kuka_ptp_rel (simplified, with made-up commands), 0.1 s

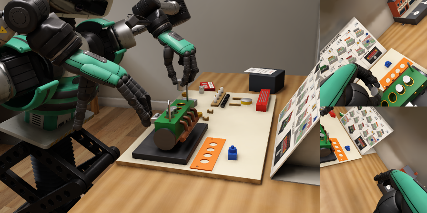R joints 122 93 -76 107 107 -83 -12, 458 -398 1028, 1 1 -100, 87 50 1, 96, tips 15 -12 123, 21 106 124, 4 106 125, -13 107 122, -28 104 102. L joints 126 31 -84 118 78 -89 78, 460 -12 994, -1 1 -100, -98 18 1, 13, tips 15 -33 124, 24 -60 126, 6 -61 125, -10 -43 56, -22 -42 51. Torso joints 142. Base. Camera 759 -907 1256, -35 87 -34, 93 36 -6

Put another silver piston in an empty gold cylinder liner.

R: PTP_REL {A1 0.01, A2 0.14, A3 0.00, A4 0.07, A5 0.05, A6 0.01, A7 -0.06}
L: PTP_REL {A1 -0.98, A2 -0.26, A3 -1.03, A4 1.19, A5 -1.61, A6 0.46, A7 1.57}
L: GRIP(0.1)
